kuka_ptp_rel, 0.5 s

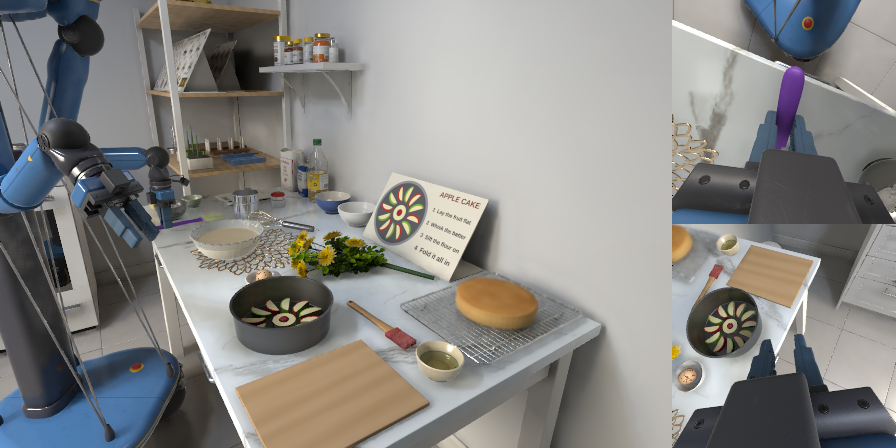R joints 26 -6 129 0 -77 0, 481 -409 252, 65 -31 -70, -43 -90 0, 25. L joints 3 -31 122 2 -91 -141, 242 218 50, 0 -3 -100, -67 74 -2, 19. Torso joints 729. Base. Camera 816 -1052 502, 0 94 -34, 100 0 0

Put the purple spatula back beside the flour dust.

R: PTP_REL {A1 -0.01, A2 -0.04, A3 0.06, A4 -0.01, A5 -0.01, A6 0.01}
L: PTP_REL {A1 0.27, A2 0.43, A3 -5.86, A4 -0.86, A5 5.27, A6 -1.22}
L: GRIP(42.3)
